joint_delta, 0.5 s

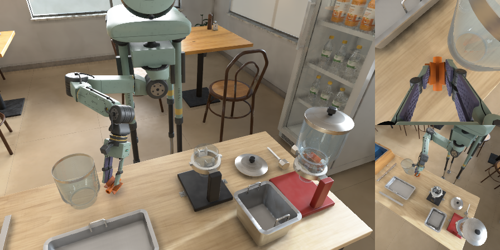R joints 89 98 -83 125 74 -82 -106, 672 -237 835, 39 -27 -88, -59 -81 -1, 30. Torso joints 567. Camera 1397 -135 1554, -80 20 -57, 24 97 1

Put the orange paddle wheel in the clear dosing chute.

R453554604485611459459471 T501
